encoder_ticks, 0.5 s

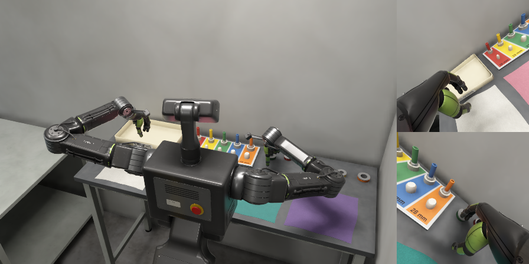R joints 63 47 -66 114 -136 80 -123, 504 -167 49, 0 0 -100, 100 9 0, 64, tips 15 7 124, 24 87 125, 7 86 125, -10 40 66, -21 39 60. L joints 47 104 -40 127 84 -58 33, 378 396 161, 0 0 -100, -100 1 0, 29, tips 15 -25 125, 24 -68 125, 6 -69 126, -10 -40 66, -21 -39 60. Torso joints 386. Base. Camera -885 -416 1172, 76 32 -57, 36 -93 -5
2762,2582,1300,3348,500,2956,646,64,15,7,124,24,87,125,7,86,125,-10,40,66,-21,39,60,2582,3230,1597,3495,2998,1386,2420,29,15,-25,125,24,-68,125,6,-69,126,-10,-40,66,-21,-39,60,386,0,0,2048

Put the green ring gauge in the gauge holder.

2770,2564,1298,3311,498,2952,640,64,15,7,124,24,87,125,7,86,125,-10,40,65,-21,39,60,2582,3230,1597,3495,2998,1386,2419,29,15,-25,125,24,-68,125,6,-69,126,-10,-40,66,-21,-39,60,386,0,0,2048
